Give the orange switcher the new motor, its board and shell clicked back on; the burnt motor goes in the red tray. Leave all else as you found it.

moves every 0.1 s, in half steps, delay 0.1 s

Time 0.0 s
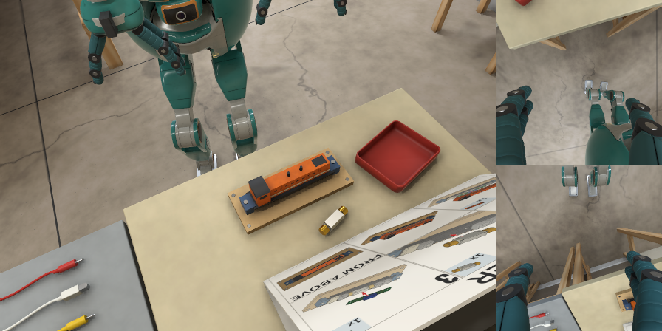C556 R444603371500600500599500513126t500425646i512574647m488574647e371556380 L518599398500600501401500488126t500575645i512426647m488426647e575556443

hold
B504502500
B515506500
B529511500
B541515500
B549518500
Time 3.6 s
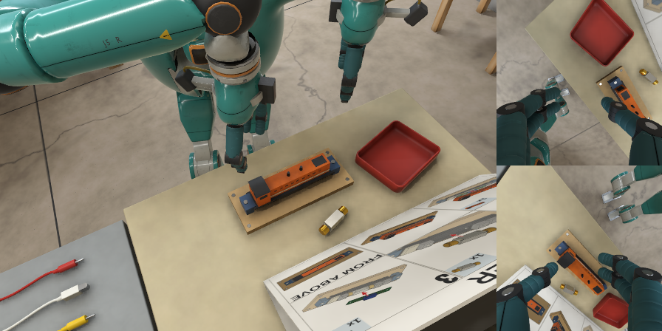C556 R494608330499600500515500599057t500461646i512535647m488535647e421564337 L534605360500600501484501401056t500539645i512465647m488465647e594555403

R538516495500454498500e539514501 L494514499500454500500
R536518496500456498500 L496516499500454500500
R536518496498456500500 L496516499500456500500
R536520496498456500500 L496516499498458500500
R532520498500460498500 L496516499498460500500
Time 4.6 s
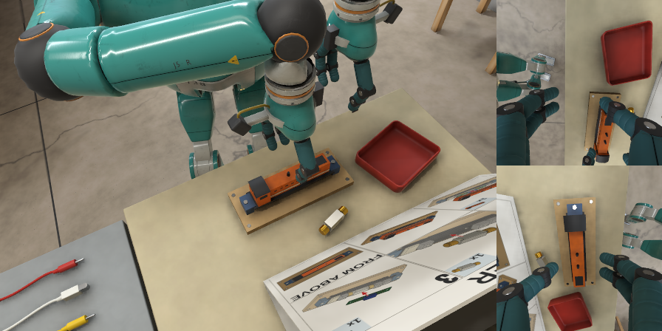C556 R508616329500600500458500591057t500462646i512536647m488536647e435570338 L532611359500600500542500409056t500537645i512464646m488464646e594557400

hold
R502512500t500504500i500496500m500496500
R502524498500498500500t500512500i500489500m500489500
R501532496t500507499i500494499m500494499
R501532496t500502500i500497500m500497500
R500530498t500502500i500498500m500498500
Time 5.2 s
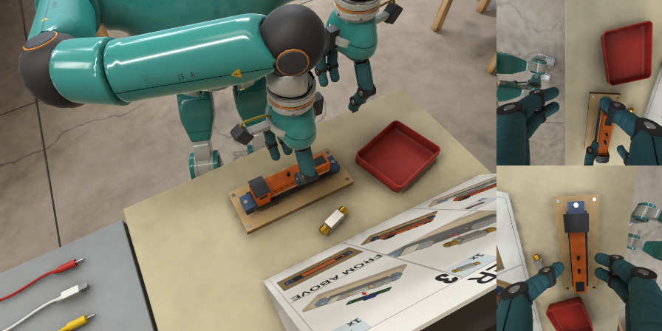C556 R508622328500600500457500590042t500470645i512529646m488529646e435574337 L532611359500600500542500409056t500537645i512464646m488464646e594557400

R500526500t500514497i500490498m500490498e495506497
R500524500t500503500i500497500m500497500
R500520500t500505499i500496499m500496499
R500516500t500511497i500490498m500490498
R500510500t500503501i500496501m500496501
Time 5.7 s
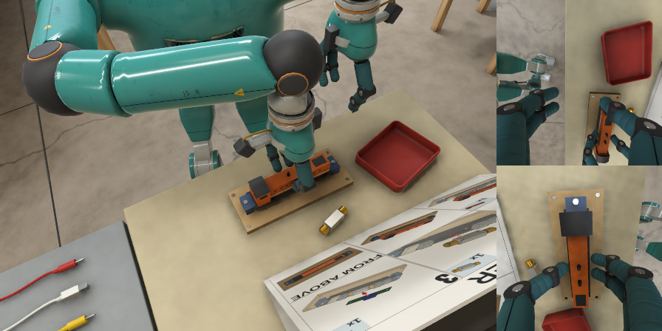C556 R508628328500600500457500590025t500479644i512522645m488522645e434576337 L532611359500600500542500409056t500537645i512464646m488464646e594557400

Rt500498501i500498501m500498501
R500502500498500500500t500503500i500499500m500499500
R500502500t500517494i500488496m500488496
Rt500527488i500480492m500480492
R500498500t500526487i500479492m500479492
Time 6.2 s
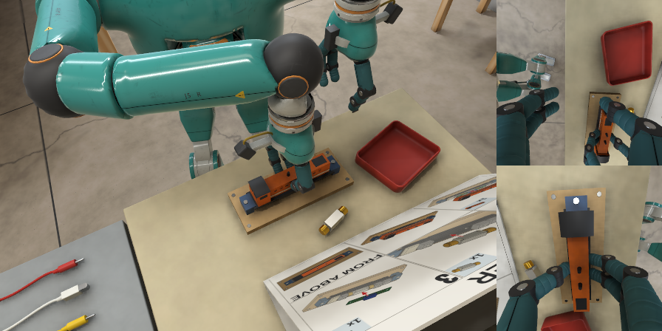C556 R508629328500600499457501590018t500483644i512518646m488518646e434577337 L532611359500600500542500409056t500537645i512464646m488464646e594557400

R500486500t500526487i500479492m500479492
R500474502
R498460500
R495454495i500479491m500479491
R484464478
R470478459
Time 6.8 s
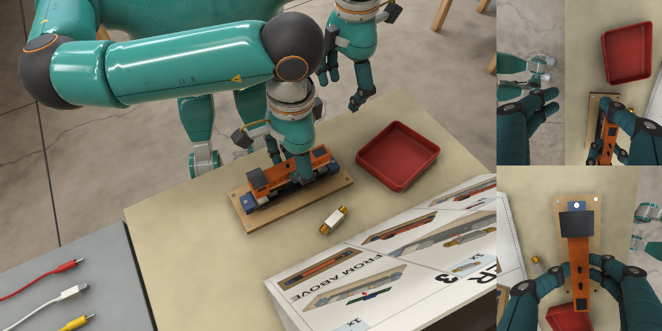C556 R507620327500600499457501590018t500483644i512518646m488518646e434572337 L532611359500600500542500409056t500537645i512464646m488464646e594557400

R454492435
R441498419e461502489
R438500414e462498493
R438502414 Le498498502
R441516419500500500500
